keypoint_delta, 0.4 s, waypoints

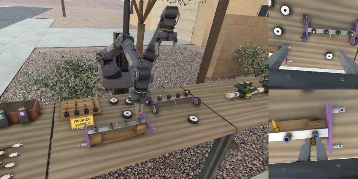R 56 496 679, 0 100 1, 93 0 36, 11. L 209 234 964, 0 100 0, 94 0 35, 110. Base. Camera 641, 3 47 88, 100 -6 0

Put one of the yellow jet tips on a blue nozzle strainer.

R506503497505500500497500497 L500500500 B500500500
